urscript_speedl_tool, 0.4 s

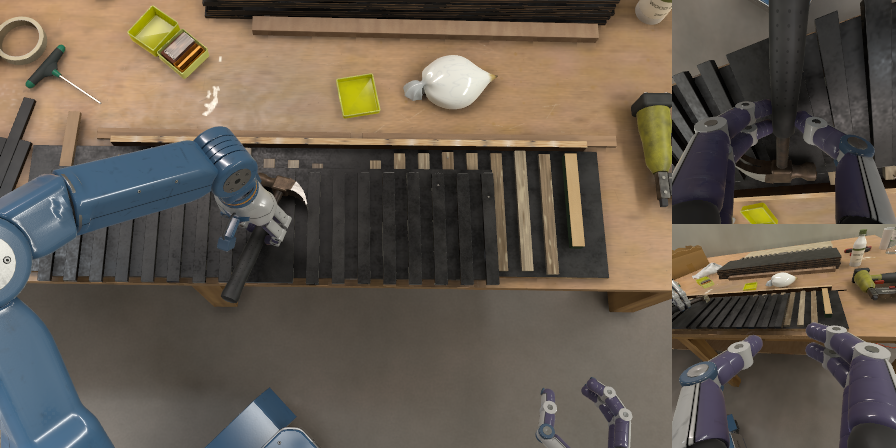R 322 956 29, -17 34 92, 98 9 15, 44, tips 0 -31 146, 12 30 146, -12 30 147. L -120 1061 295, 11 99 -11, -93 14 35, 18, tips 0 18 145, 12 -17 146, -12 -17 146. Camera 1136, 0 96 27, 100 0 0

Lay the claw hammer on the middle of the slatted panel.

speedl(in_tool([0.000, 0.000, 0.000, 0.00, 0.00, 0.00]), a=5) # right
rq_move(165) # right
set_thumb([0.000, 0.000, 0.000]) # right
set_index([0.000, 0.000, 0.000]) # right
set_middle([0.000, 0.000, 0.000]) # right
speedl(in_tool([0.006, -0.003, 0.035, -0.33, -0.14, 0.03]), a=5) # left
rq_move(249) # left
set_thumb([0.000, 0.000, 0.000]) # left
set_index([0.000, 0.000, 0.000]) # left
set_middle([0.000, 0.000, 0.000]) # left
